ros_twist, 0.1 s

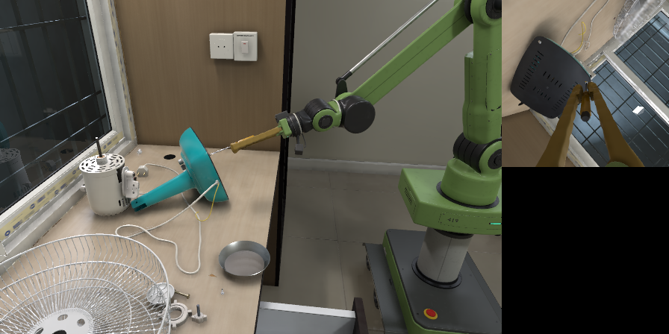R 347 -807 192, 30 -90 -31, 85 11 52, 10. Camera 1252 -644 606, -88 -12 -46, -13 99 0

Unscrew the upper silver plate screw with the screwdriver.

twist: {linear: {x: 0.012, y: 0.000, z: 0.008}, angular: {x: 0.54, y: -1.58, z: -0.55}}
gripper: {position: 0.000}
